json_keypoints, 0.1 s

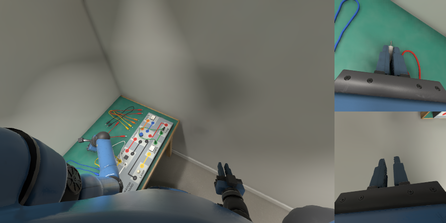R 284 -216 255, 87 0 -49, 0 100 0, 18. L 338 577 18, -8 68 -73, 99 12 -1, 10. Base. Camera 101 11 900, 57 9 -82, 16 -99 0
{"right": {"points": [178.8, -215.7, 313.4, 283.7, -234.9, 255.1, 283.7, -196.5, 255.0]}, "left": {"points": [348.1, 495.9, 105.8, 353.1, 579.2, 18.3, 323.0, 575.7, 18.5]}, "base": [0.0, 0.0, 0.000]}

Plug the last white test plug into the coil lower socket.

{"right": {"points": [178.7, -215.7, 313.4, 283.6, -234.9, 255.1, 283.6, -196.5, 255.1]}, "left": {"points": [348.1, 495.8, 112.4, 348.2, 577.8, 24.2, 328.0, 575.3, 24.2]}, "base": [0.0, -0.2, 0.000]}
